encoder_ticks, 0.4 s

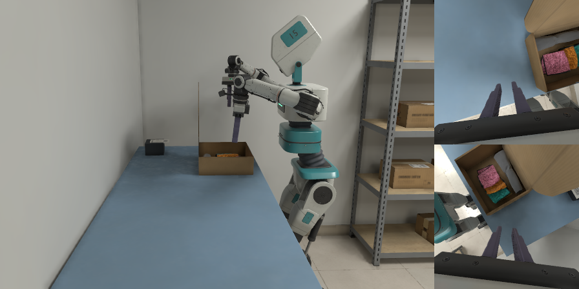R joints 122 59 -91 108 -62 103 1, 389 -252 300, 4 12 -99, 80 -60 -4, 28. L joints 124 72 -104 112 -73 95 35, 407 331 230, 10 -10 -99, -10 -99 10, 28. Torso joints 349. Base. Camera 519 2005 611, -2 -97 -24, -100 2 0
3437,2723,1018,3281,1338,3218,2059,28,3461,2871,861,3322,1220,3126,2447,28,349,0,0,2048

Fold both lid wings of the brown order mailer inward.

3412,2740,1043,3231,1347,3193,1935,28,3452,2876,899,3289,1254,3097,2272,28,349,0,0,2048
